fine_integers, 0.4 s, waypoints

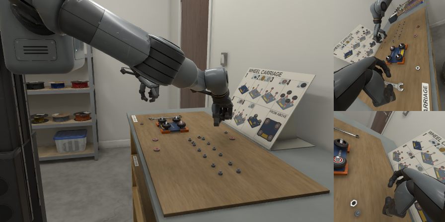R 629 55 958, -1 -2 -100, 65 76 -2, 14, tips 17 25 108, 26 68 109, 6 43 75, -13 40 66. L 390 376 999, 1 0 -100, -70 72 0, 8, tips 18 -29 108, 25 -64 109, 6 -44 75, -13 -40 67. Base. Camera 243 -835 1243, 19 95 -23, 98 -19 0
62869,5489,95792,10929,29446,-287,1411,1691,2497,10787,2584,6771,10945,560,4345,7485,-1310,4016,6635,39026,37637,99852,-11785,29073,-43,809,1759,-2914,10763,2549,-6374,10883,560,-4373,7460,-1311,-4025,6653,0,0,0

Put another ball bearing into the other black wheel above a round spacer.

67240,1683,93816,9709,29852,26,1415,1681,2432,10790,2619,6774,10942,560,4350,7430,-1328,4014,6646,39035,37639,99843,-11784,29078,-40,761,1755,-2892,10740,2524,-6389,10886,560,-4375,7472,-1353,-4050,6637,1,0,5
